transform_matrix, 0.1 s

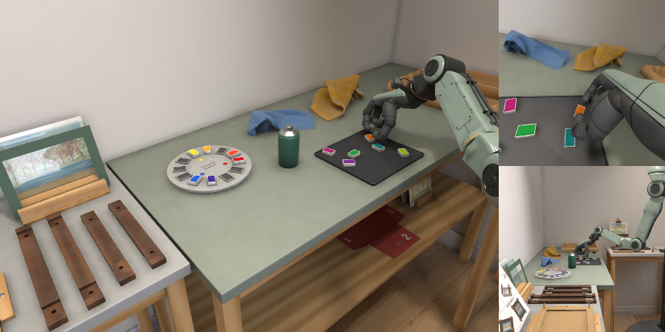R 542 -345 20, 21 29 -93, 77 -64 -3, 17, tips 22 31 129, 23 82 131, 8 52 89, -13 49 80. Base. Camera 162 601 530, 57 -63 -53, -76 -65 -5
matrix: 0.603 0.770 0.209 0.542 0.713 -0.638 0.290 -0.345 0.356 -0.026 -0.934 0.020; gripper: 0.017; thumb: 0.022 0.031 0.129; index: 0.023 0.082 0.131; middle: 0.008 0.052 0.089; ring: -0.013 0.049 0.080
base: 0.000 0.000 0.000

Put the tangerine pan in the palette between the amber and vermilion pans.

matrix: 0.604 0.769 0.209 0.541 0.713 -0.638 0.290 -0.345 0.356 -0.026 -0.934 0.015; thumb: 0.022 0.030 0.129; index: 0.022 0.082 0.131; ring: -0.013 0.049 0.079
